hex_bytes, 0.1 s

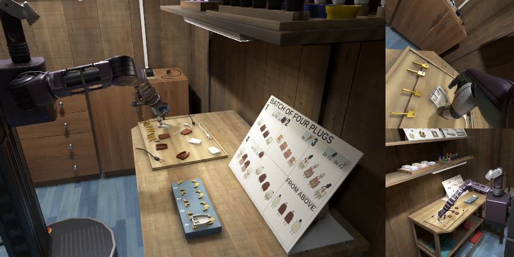R -157 545 1264, 25 97 -4, 16 0 99, 29, tips 13 11 105, 13 68 105, 5 37 62, -8 34 55, -18 33 50. Base. Camera 587, -1 42 91, 100 2 0

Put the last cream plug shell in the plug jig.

8067FF81D800800800A35800800800800800800800800800800800800800800800800800800
